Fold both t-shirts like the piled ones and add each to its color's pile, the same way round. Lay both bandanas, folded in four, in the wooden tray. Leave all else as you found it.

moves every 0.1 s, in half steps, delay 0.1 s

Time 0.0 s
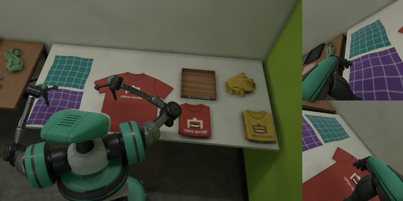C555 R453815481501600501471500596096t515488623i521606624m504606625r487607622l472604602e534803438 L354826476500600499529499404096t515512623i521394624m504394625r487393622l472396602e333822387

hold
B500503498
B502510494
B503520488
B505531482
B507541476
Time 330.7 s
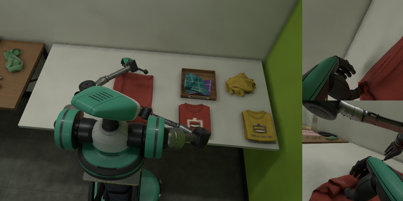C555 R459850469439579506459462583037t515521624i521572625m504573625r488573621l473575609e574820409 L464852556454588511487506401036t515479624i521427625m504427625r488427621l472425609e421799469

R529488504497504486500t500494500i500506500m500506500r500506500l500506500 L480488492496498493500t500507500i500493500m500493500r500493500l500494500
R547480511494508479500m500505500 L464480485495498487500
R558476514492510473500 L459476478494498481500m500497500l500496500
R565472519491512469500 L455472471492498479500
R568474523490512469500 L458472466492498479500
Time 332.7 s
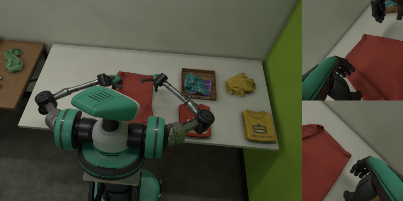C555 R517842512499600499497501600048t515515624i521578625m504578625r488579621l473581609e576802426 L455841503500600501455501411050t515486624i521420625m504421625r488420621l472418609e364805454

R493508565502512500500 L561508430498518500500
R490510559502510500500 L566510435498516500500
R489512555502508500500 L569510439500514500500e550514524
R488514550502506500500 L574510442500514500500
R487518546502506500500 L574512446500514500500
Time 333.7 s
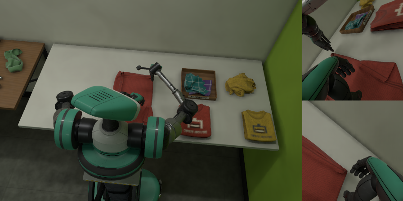C555 R512850539500600500509500600048t515515624i521578625m504578625r488579621l473581609e557806444 L490848472500600500434500425050t515486624i521420625m504421625r488420621l472418609e390814462

R485538517e480506510 L554540474502504498500
R490528512 L539532484
R491520506 L528524488
R496510503 L515512493500502500500
hold
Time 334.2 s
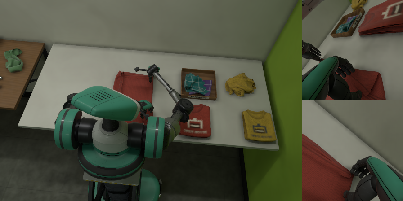C555 R509858543500600500509500600048t515515624i521578625m504578625r488579621l473581609e552808446 L502857467500600500432500427050t515486624i521420625m504421625r488420621l472418609e401818462

hold
L498500500
hold
hold
R500502498 L500502500
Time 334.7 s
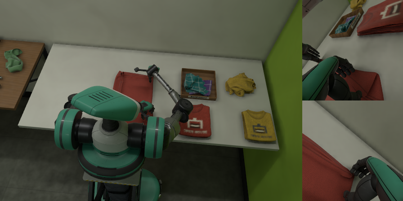C555 R509859543500600501509499600048t515515624i521578625m504578625r488579621l473581609e552808446 L503858466500600500431500427050t515486624i521420625m504421625r488420621l472418609e402819462

R500506498 L500506500
R500510500 L500512498
R500512500 L500514498
R500512498 L501516496
R500512498 L501516496
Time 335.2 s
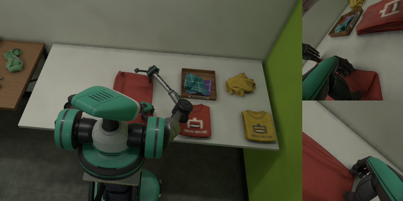C555 R509861543500600501509499600048t515515624i521578625m504578625r488579621l473581609e551809446 L503860466500600500431500427050t515486624i521420625m504421625r488420621l472418609e401819461

R500514500 L501516496
R500514500 L500516498
R500512500 L500514498
R500510500 L500512498
R502510498 L500510498i500500501
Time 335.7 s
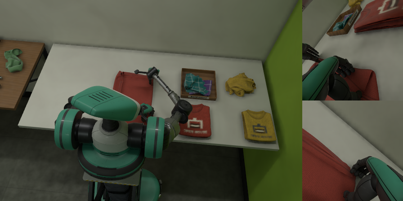C555 R509864543500600501509499600048t515515624i521578625m504578625r488579621l473581609e551810446 L503864466500600501431500427050t515486624i521420625m504420625r488420621l472418609e401821460

R502510498 L500510498
Lt500500501
L500510498498500500500
hold
Li500501500
Lt501501500m501501500
Rt500503500i500498500m500498500r500498500l500496500 Lt501498500i500503500m500503500r500503500l500504500
Rt500506500i500495500m500496500r500495500l500494500 Lt501495500i500505500m500505500r500505500l500506500
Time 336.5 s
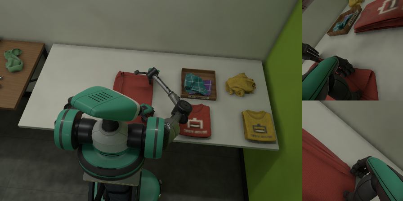C555 R509864543500600502509498600048t515516624i521578625m504578625r488579621l473580609e551811445 L503864465501600501431501427049t514485624i521421626m504421625r488420621l472418609e401822460

Rm500496500l500494500 Ll500506500
Rt500504500i500496500m500496500r500496500l500495500 Li500505500m500505500r500505500l500506500
Rt500504500i500496500m500496500r500496500l500495500 Lt501495500i500506500m500505500r500505500l500506500
Ri500496500r500496500l500495500 Ll500506500
Rt500504500i500496500m500496501r500496500l500495500 Lt501495500i500506500m500505500r500504500l500505500
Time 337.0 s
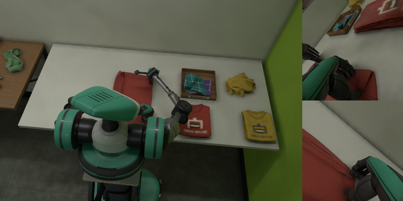C555 R509864543500600502509498600036t515521624i521573625m504572624r488572621l473571609e551811446 L503864465501600501431501427040t514482625i521426626m504427625r488428621l472428609e401822460

Rt500504500i500496500r500496500l500495500 Lt500495500i500506500m500505500r500504500l500505500
Rt500505500i500496500m500496501r500496500l500495500 Lt500495500i500506500m500505500r500504500l500505500
Rt500505500i500496500m500496500r500496500l500495500 Lt500494500i501507500m500505500r500504500l500505500
Rt500506500i500496500m500495500r500496500l500496500 Lt501494500i501507500m500505500r500504500l500505500
Rt500506499i500496500m500496500r500496500l500496500 Lt501494500i500507500m500505500r500504500l500505500
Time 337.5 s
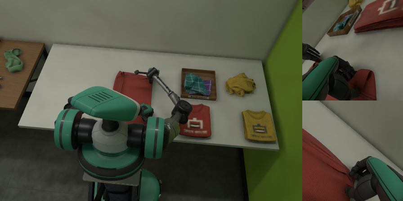C555 R509864543500600502509498600027t515525625i521568625m504567625r488566621l473563609e551811446 L503864465501600501431501427028t514476625i521433626m504434625r488434621l472436609e401822460

Rt500507499i500496500m500496500r500496500l500496500 Lt501493500i500508499m500505500r500504500l500505500
Ri500496500m500496500r500496500l500496500 Lt500494500m500505500r500504500l500505500
Rt500506500i500496501m500497501r500496500l500495500 Lt500494500i500502499m500506500r500504500l500505500
Rt500506500i500496501m500497501r500496500l500495500 Lt500493500m500506500r500504500l500505500
Rt500507500i500495500m500496501r500496500l500495500 Lt500493500m500506500r500504500l500505500
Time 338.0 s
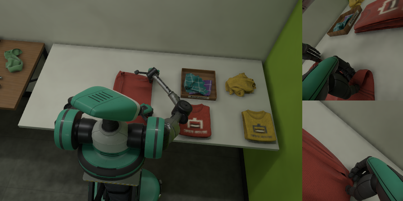C555 R509864543500600502509498600018t515529625i521562626m504560625r488559621l472556609e551811446 L503864465501600501431501427014t515469625i521438626m504440626r488441621l472444609e401822460

Rt500509499i500493499m500496500r500496500l500495500 Lt500493499m500502499r500505500l500505500
Rt500505499i500493500m500495500r500496500l500495500 Lt501492499r500505500l500504500
Ri500495500m500496500r500496500 Lt501492499r500505500
Ri500494500m500496501r500496500 Lr500505500
Ri500494499m500496500r500496500 Lt501491497i500505499m501504499r500499500l500494500
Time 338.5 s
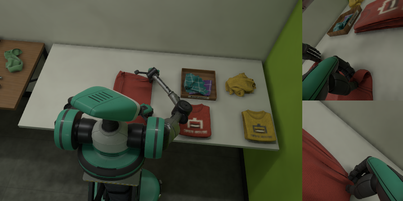C555 R509864543500600501509499600008t514530626i521553626m504553625r488553621l472549609e551811446 L503864465501600501431501427007t515461625i521438625m503441626r487447622l472450609e401822460

Ri500494499m500496501r500496500 Lt503476490i500513496m501508497r500499500
Rm500495500r500496500 Lt505464480i499520492m501512495
Rt501513497i500496499m500499500 Lt506462477i499521491m501513494
Rt503530490i499489495m500496497 L500510498t506463478
Rt505543480i497482490m500493495
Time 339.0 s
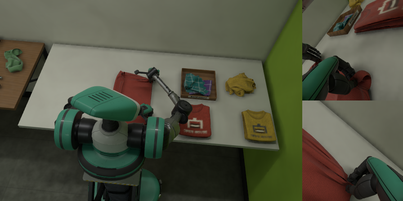C555 R509864543500600501509499600002t514531625i521548625m504548625r488547621l472549609e551811446 L503864465501600501431501427001t515457624i522440625m505441625r487446622l472444609e401822460

Rt506545477i496479489m501491495
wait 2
Rt507544477i497478488
hold
Ri497478488
hold
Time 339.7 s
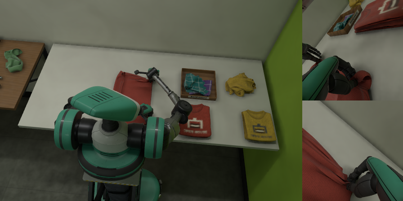C555 R509864543500600501509499600000t514534625i521548625m508549625r488547621l472549609e551811446 L503864466501600501431501427001t515457624i523440625m505441625r487446622l472444609e401822460

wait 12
R502502502499502494500 L500502498497500495500
R500494502497502486500 L498494498497500486500
R497482505497500476500 L496482501497500476500
R493470506496498470500 L492470502495500468500
R489466504497500466500 L490466502495500466500e439502484
R489468504497500466500 L490468502497500464500e441502480
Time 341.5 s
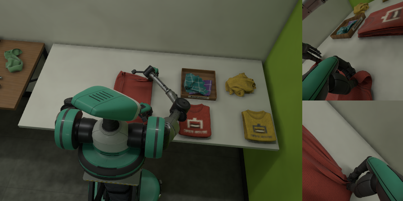C555 R509861544514599499509500600000t514534625i521548625m508549625r488547621l472549609e547808449 L503861466515599499432510427001t516457624i523440625m505441625r487446622l472444609e394823458

R489472506497500468500 L490472502497502464500
R487474507495500468500 L488476502495502464500
R481478506496500470500 L480478504497502464500
R475478505498500470500 L475482505497500464500
R471482506498500472500 L468484505497500466500
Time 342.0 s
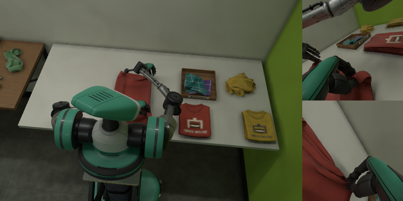C555 R507854545540592496509500600000t514534625i521548625m508549625r488547621l472549609e537803455 L501853467545589496438528427001t515457624i523440625m505441626r487446622l472444609e379825451

R467484507499500474500 L464486505497500468500
R465490507497500478500 L462490504498500472500
R462494506498500482500 L460498504497500478500
R462500504500500488500 L462502504498500482500
R462502504500498490500 L462504506497500484500
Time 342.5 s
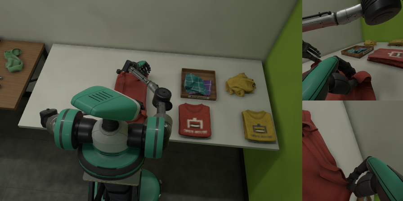C555 R499850547558581494510500600000t514534625i521548625m508549625r488547621l472549609e521800459 L493850468566575494447541426001t516457623i523440625m505441626r487446622l472444609e364825439

R464506505500498492500 L462508504498502488500
R464508505499500494500 L462510504498502492500
R468510503499500496500 L468510503501500494500
R472508502 L474510503
R482508502 L480510502500500498500
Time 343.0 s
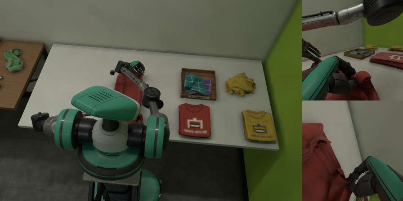C555 R490852548564577494509500600000t514534625i521548625m508549625r488547621l472549609e507799459 L484851469573568493451545426001t516456623i523440625m505441626r487446622l472444609e356823431

R488506502 L486508501
R494504501
L498502500
hold
hold
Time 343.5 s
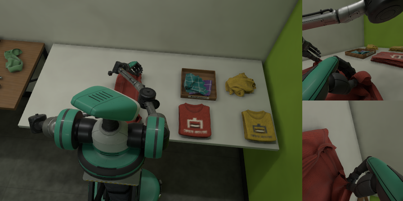C555 R487853548564577494509500600000t514534625i521548625m508549625r488547621l472549609e502799458 L481853470574567493451546426001t516456623i523440625m505441626r487446622l472444609e354822429

hold
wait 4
R498502500 L498500498
R496504501 L491504498
R494510499500500502500 L487508497
R492512500501500504500 L483512497
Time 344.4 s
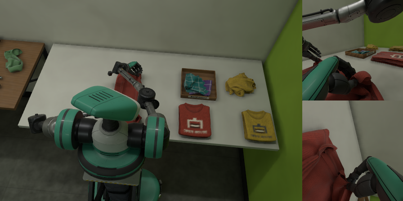C555 R487854548564577494509500600000t514534625i521548625m508549625r488547621l472549609e501799458 L480853470574567493451546426001t516456623i523440625m505441626r487446622l472444609e353822429

R494516501501500506500 L483514497
R494518501502500508500 L485516497
R496518501504498507500 L489516496500500502500
R498514498506496507500 L491514498501500504500
R500510500 L495510497501500504500
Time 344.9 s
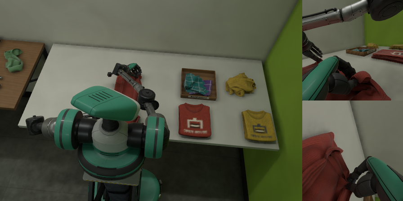C555 R485858549559580496509499600000t514534625i521548625m508549625r488547621l472549609e501801457 L476857469573568493451545426001t516456623i523440625m505441626r487446622l472444609e351821426

R500508500503498504500 L498506498499500504500
hold
hold
R500500500
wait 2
Rt506542478i497478488 L500500498t505465479
Rt504531486i498488494m497497497r499506501l499506501 Lt503477488i498513495m499507496r500496500l500496501
Rt502506497i500509501m497510500r499513501l498515501 Lt501502498i498499499m499496499r500489500l499489501
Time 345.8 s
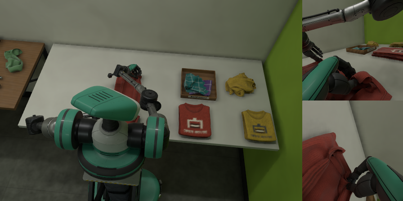C555 R485860548558582498507497600000t514534625i521549625m508549625r488547621l472549609e504803457 L475858469572569493450544425001t516456623i523440625m505441626r487446622l472444609e351820426

Rt501488500i501520501m498518501r499523501l500521500 Lt500520501i498489500m499489499r500484500l499485500
Rt502484500i502520500m498523501r501517500 Lt500523501i499488500m500488499r500489499l500487499
Rt501483500i501517499r501509499 Lt499520502i500490501m500491500r500491499l501492499
Rt500493500i500507499m499507500r500505499l501506500 L500500500t499508500i500496500m500497500l501495500
Rt500499500i500502500l501504500 Li500500501r500497500
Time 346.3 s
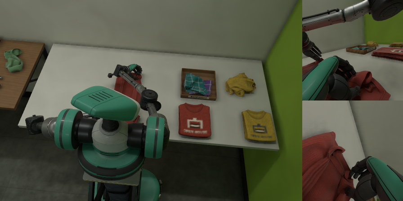C555 R485860549558582498507497600035t515522624i521571626m504572625r488569622l472571609e504803457 L475858469572569493450544425035t515477624i521428625m504427625r487430621l472427609e351820426

R500500500i500499500r500503500 Lt500499500i500501500l500499500
hold
Rt500501500
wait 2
R498494500500500502500 L498494500500500502500
R494488501501500506500 L494488499501500504500
